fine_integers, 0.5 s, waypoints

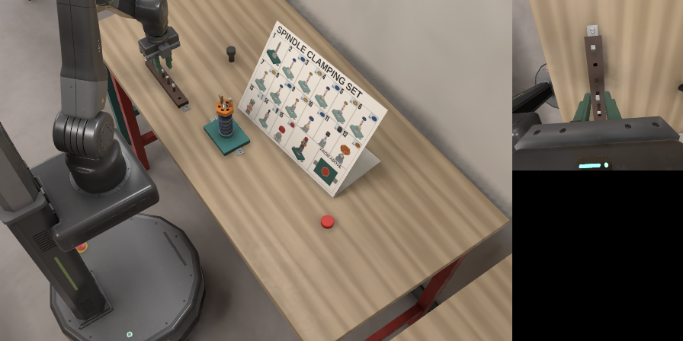R 385 223 930, 0 0 -100, 100 0 0, 24. Base. Camera -72 -977 2249, 30 46 -83, 83 -55 0
38497,22290,93005,22159,22259,19,2429,0,0,0

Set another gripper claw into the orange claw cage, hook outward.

38419,23096,92540,22253,22159,-2,2429,-1,8,1
